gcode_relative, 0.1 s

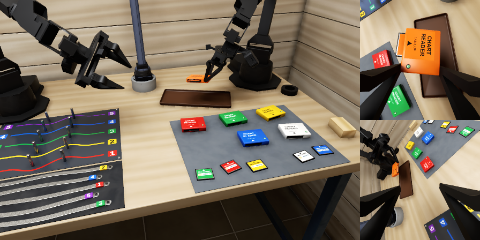R 312 -75 989, -8 76 -65, 72 -40 -56, 66. L 212 208 909, -7 -44 -89, -85 50 -18, 59. Camera 973 -65 1261, -82 18 -55, 23 97 -2

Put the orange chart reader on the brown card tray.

T1 G91 G1 X0.0 Y0.0 Z0.0 A0.0 B0.0 C0.0 S65.1
T2 G91 G1 X-12.4 Y8.1 Z-8.6 A-0.4 B3.4 C3.5 S49.1
